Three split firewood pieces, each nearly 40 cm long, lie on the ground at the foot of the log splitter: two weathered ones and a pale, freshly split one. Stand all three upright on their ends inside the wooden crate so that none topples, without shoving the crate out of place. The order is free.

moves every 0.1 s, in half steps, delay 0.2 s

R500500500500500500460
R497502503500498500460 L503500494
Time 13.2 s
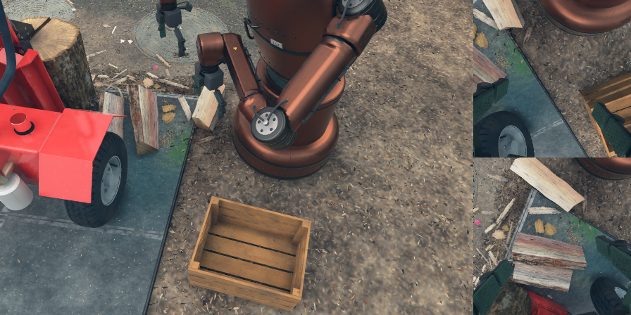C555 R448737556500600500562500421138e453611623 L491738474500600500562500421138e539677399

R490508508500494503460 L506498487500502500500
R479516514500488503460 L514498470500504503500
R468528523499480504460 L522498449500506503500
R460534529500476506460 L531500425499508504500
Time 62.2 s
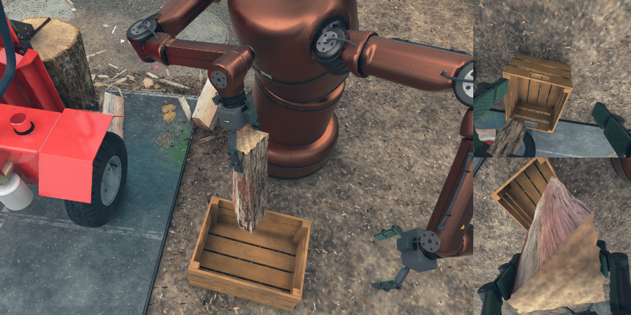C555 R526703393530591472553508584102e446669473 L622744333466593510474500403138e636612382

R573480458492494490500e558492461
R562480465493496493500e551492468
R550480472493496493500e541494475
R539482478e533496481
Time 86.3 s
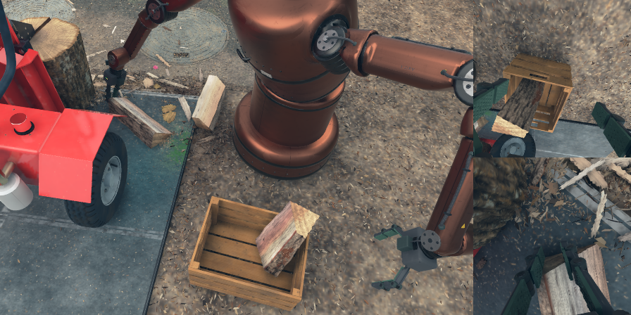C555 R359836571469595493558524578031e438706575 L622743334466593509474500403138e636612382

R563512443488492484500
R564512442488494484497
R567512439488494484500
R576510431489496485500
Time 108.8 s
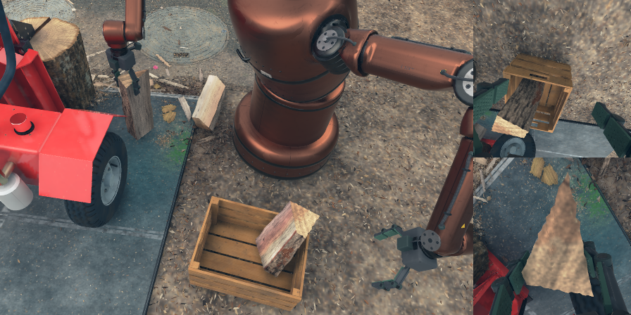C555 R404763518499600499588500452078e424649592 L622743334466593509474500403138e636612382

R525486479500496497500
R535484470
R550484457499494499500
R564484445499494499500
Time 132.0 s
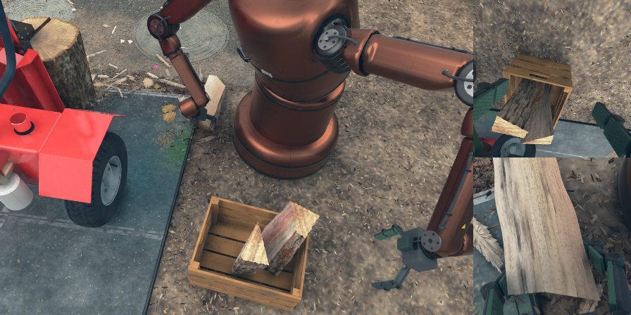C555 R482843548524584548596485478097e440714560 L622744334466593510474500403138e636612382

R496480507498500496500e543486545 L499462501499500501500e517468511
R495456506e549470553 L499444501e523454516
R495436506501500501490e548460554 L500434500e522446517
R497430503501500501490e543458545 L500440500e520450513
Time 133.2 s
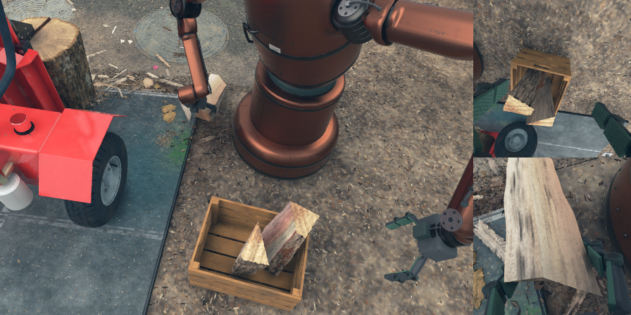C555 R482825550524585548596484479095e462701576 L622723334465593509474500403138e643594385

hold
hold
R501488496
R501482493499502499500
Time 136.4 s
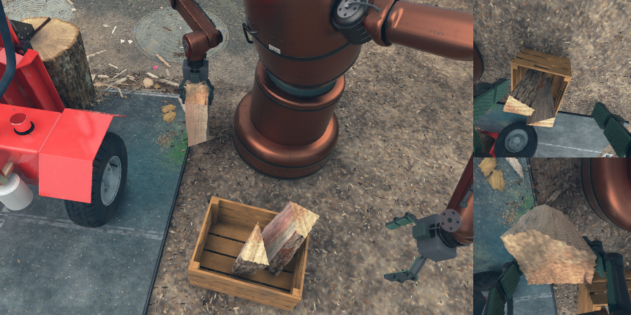C555 R477761503501600493600499500095e448682591 L622723334466593510474500403138e643594385

hold
hold
R500488500503500500500
R500486497503498500500
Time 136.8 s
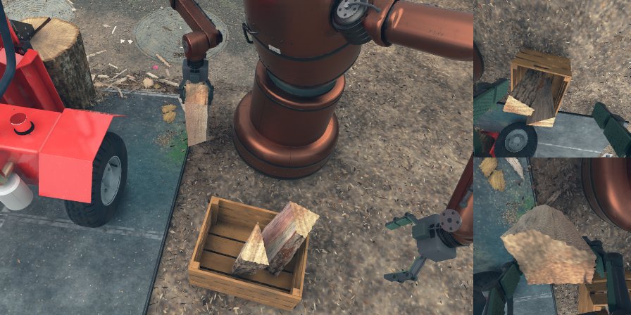C555 R477761503501600493600499500095e447682590 L622723334466593510474500403138e643594385

R500484492503496500500
R499480483501492501500
R500478470501486501500
R498474455500478500500
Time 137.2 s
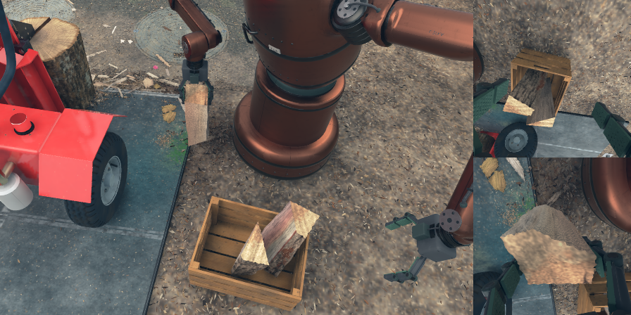C555 R477761502502600495600498501095e447682589 L622723334466593510474500403138e643594385

R496468442500470500500
R493464431500466500500
R494460421501462501500
R495460417501458501500
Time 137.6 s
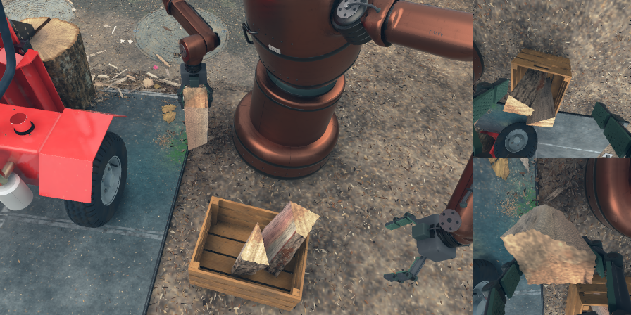C555 R477758494503600496599498516095e444683581 L622723334466593510474500403138e643594385

R495458414500456503500
R498456417500456503500
R501454419502458504500
R505450423503458503500
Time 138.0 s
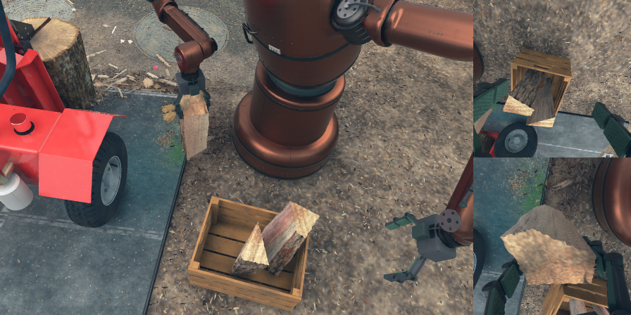C555 R475753479503600498591498541095e438682564 L622724334466593510474500403138e643594385

R505446423500458503500
R507442427499458504500
R512440430502458504500
R512438433500458506500e493460410
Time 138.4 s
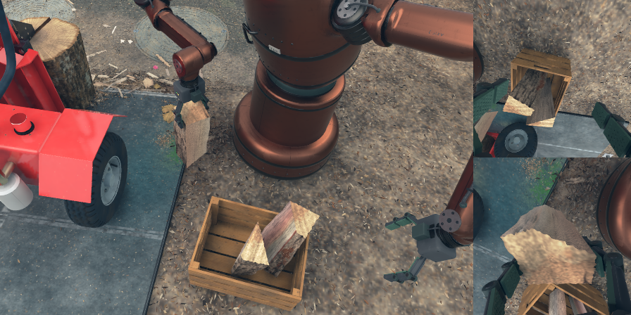C555 R476746465503600500577498564095e435679547 L622724333466593510474500403138e643594385

R515436433500458506500e496458412
R517436434499456504500e499458418
R518436435500456506500e503458416
R521438435500458506500e506458416
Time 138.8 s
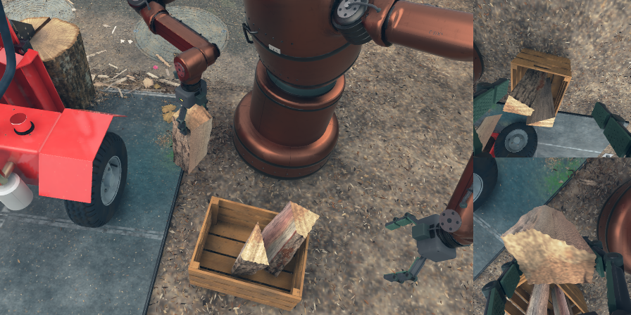C555 R479738452501600501557498582095e434673531 L622723333466593510474500403138e643594385

R522440434499458507500e509458419
R525444434499458507500e512460422
R527448432499456504500e516460423
R526452429499458504500e522460425
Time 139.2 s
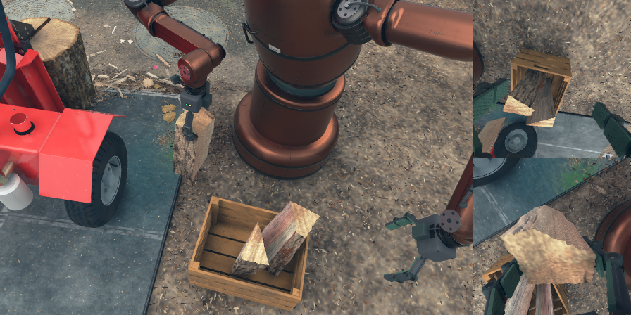C555 R482729441499600502532499595095e435666517 L622724333466593510474500403138e643594385

R528456428499458504500e526462427
R531460428497458506500e531464428
R535464426497456503500e535466429
R538468426497456503500e538468432
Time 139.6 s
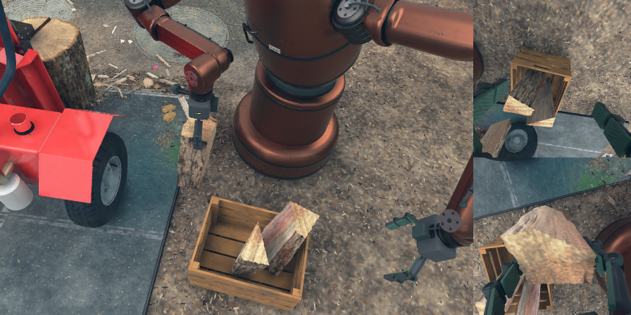C555 R487723428497600502506499600095e439660503 L622724333466593510474500403138e643594385

R539470425497458503500e542468433
R540474426497458503500e545468433
R540476423497458503500e549468434
R543476423496458502500e554470438
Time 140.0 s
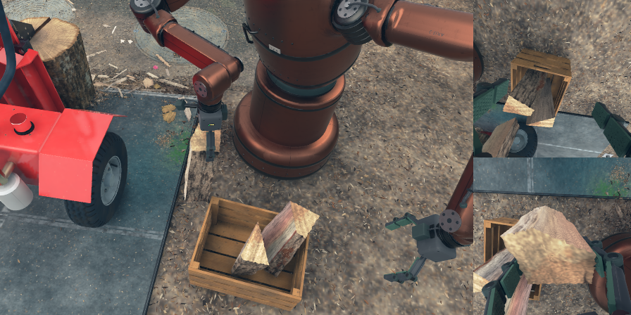C555 R494720414497600501478499598095e446655491 L622724333466593510474500403138e643594385

R542476424494458503500e557470441
R540476426494458503500e558470445
R539476430497460503500e558472448
R534476436497466503500e556474454
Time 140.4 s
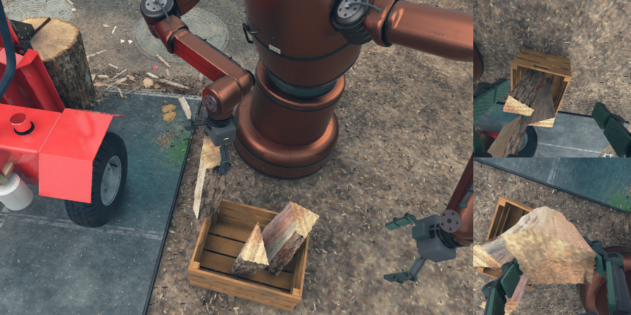C555 R501718400498600499453499588095e456651479 L622724333466593510474500403138e643594385

R529476448496472502500e546478464
R519478461494478503500e533482476
R512480475496486502500e522486485
R506482487497492503500e512488490
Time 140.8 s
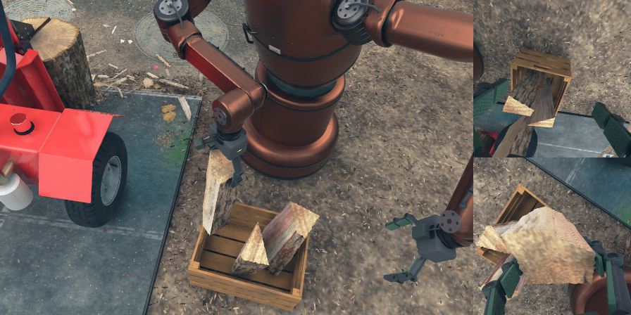C555 R507717389498600499435500576095e467647471 L622724333466593510474501403138e643594385

Re503492497
hold
R499484501496500502500
hold
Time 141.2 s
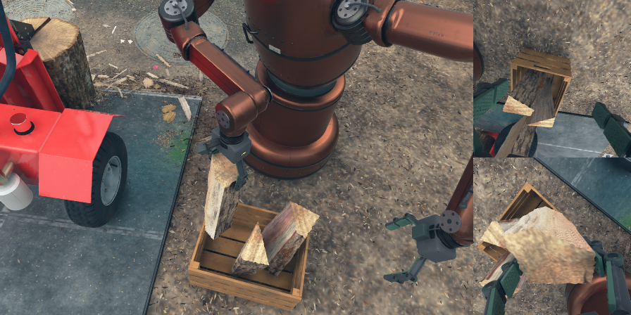C555 R509717386497600498431500572095e470646468 L622724333466593510474501403138e643594385

R500486500
R501488501
R504492504e499496499
R513496509e499500501
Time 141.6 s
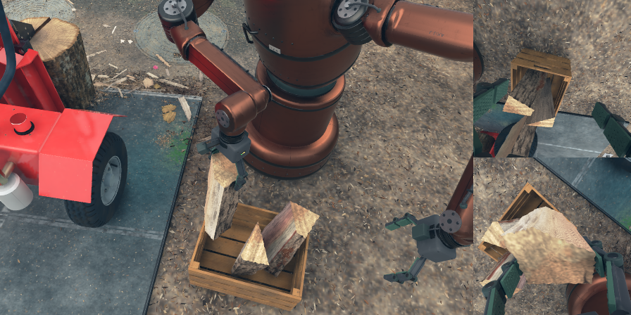C555 R509717386498600498431500572095e470646468 L622724333466593510474501403138e643594385

R520504513e499506501
R528510517497498500500e501512501
R533516520e503516503
R533518520e504516501
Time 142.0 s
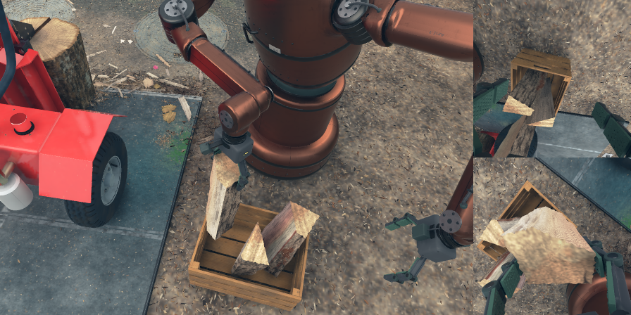C555 R511719388497600497431500572095e470647469 L622724333466593510474501403138e643594385

R532522518e507518501
R528532517e509522502
R522542515e511526502
R513552509e514530502
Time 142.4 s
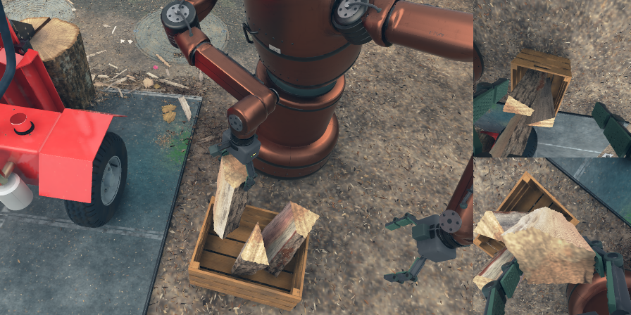C555 R517725391498600497430500572095e471651469 L622724333466593510474501403138e643594385

R504566504e517534502
R496574499e521536503
R493576496e526538502
R494574497e528536502
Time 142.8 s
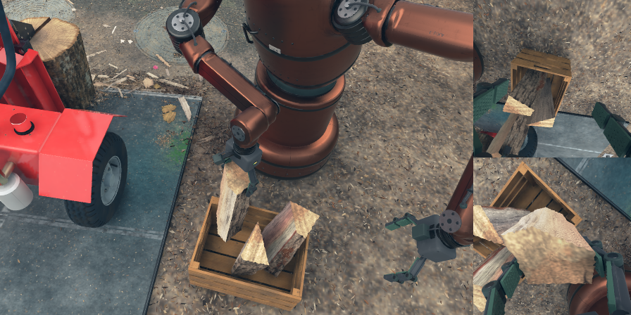C555 R519738392498600497430501572095e474657470 L622724333466593510474501403138e643594385

R496572499497500500500e528536502
R499568499e530534503
R499566499e534532501
R500560497e537530498
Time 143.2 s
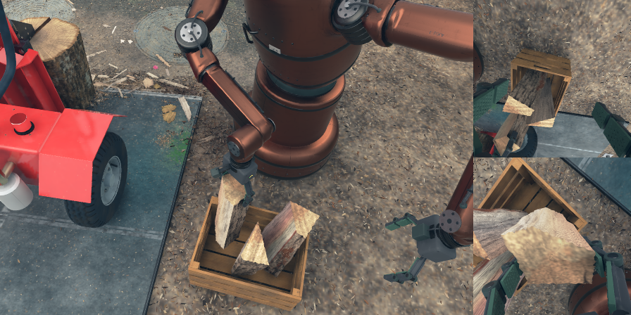C555 R518754391499600497430501572095e480665471 L622724333466593510474501403138e643594385

R497554497e538524497
R496542496e539518495
R495532493497500503500e539514493
R495524493e538510491
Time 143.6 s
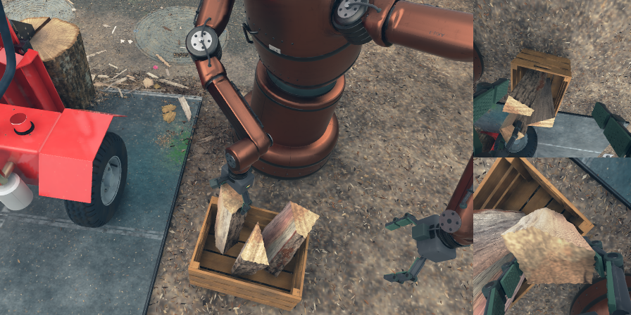C555 R517768391499600498430501572095e487671472 L622724333466593510474501403138e643594385

R495520493e534510490
R490514496e514510497
R482506499494500497500e485510502
R475506504493500496500e459512509
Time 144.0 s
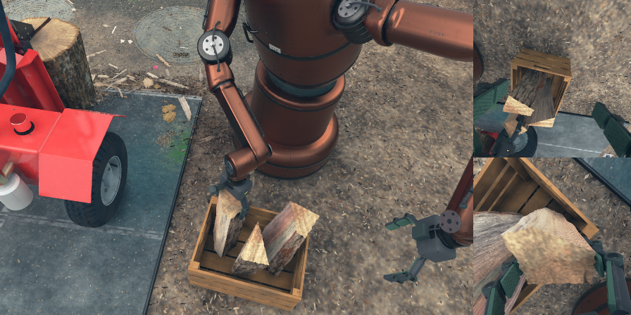C555 R516774390498600498430500572095e496673471 L622724333466593510474500403138e643594385

R471506506491500495500e445512512
R475502507491500495500e448510512
R480500507e461508510
R487496505497500497500e476506505
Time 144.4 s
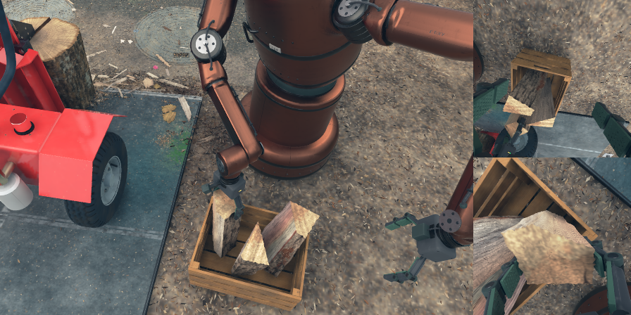C555 R512775390501600494430505572095e491674473 L622724334466593510474501403138e643594384

R496496504497500500500e487504499
R499494501e494502497
Re498498496
Re498498496
